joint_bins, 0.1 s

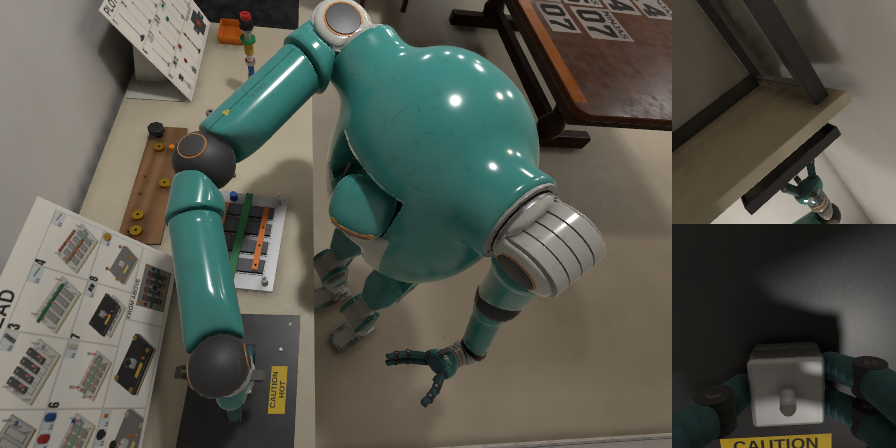R joints 93 5 -72 64 -103 87 18, 446 142 857, 1 0 -100, -53 -85 -1, 34, tips 0 -24 145, 12 27 147, -12 27 146. L joints -12 4 36 26 -42 103 -107, 102 323 610, 97 -19 14, 7 81 58, 126, tips 0 75 145, 12 -74 147, -12 -74 147. Torso joints 468. Base. Camera 398 233 1544, -35 -36 -86, -84 53 12

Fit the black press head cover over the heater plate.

126 142 129 152 130 132 137 38 128 128 128 128 128 128 128 128 128 128 128 128 127 128 128 128 255 128 128 128 128 128 128 128 128 128 128 128 128 128
